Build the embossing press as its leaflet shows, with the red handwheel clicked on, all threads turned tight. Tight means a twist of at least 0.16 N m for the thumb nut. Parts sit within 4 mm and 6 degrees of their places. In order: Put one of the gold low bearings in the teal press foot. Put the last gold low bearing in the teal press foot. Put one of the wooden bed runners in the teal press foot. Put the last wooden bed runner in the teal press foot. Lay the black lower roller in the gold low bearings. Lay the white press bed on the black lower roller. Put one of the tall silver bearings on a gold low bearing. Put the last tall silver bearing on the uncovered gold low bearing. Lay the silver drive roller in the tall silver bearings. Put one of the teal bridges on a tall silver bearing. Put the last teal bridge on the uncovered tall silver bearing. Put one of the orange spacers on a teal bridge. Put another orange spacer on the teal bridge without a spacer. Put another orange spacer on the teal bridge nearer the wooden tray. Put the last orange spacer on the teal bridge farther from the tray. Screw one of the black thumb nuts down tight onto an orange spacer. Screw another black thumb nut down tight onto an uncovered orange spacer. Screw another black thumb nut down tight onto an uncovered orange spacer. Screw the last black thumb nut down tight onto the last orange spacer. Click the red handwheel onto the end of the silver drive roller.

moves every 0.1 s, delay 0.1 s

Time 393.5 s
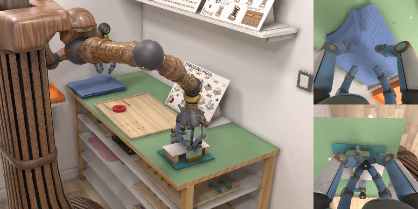C523 R540728662500600501405500530020t500480678i520500679m500520677r480500678e492601588 L415723907500600500563500422070t500545679i545500679m500455679r455500679e335691851

R499499500500546500500e501503500
R499499500500546500500
R499499500500546500500e501504500
R499499500500546500500
R499499500500546500500e501504500
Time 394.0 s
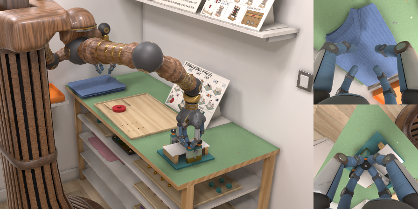C523 R540728662500600500465500594021t500481678i520500679m500521677r480500678e492603587 L415723907500600500563500422070t500545679i545500679m500455679r455500679e335691851

R499499500500546500500
R499499500500546501500e502504501
R499499500500546501500
R499499500500546500500
R499499500500546500500m499491495e501504500
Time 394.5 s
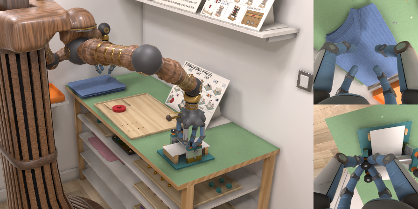C523 R540728662500600500551500586020t500480678i520500679m500521677r480500678e491605586 L415724907500600500563500422070t500545679i545500679m500455679r455500679e335691851

R499499500500545500500
R499499500500545500500e500504499
R499498500500546500500
R499499500500546500500e500506499
R499499500500546500500
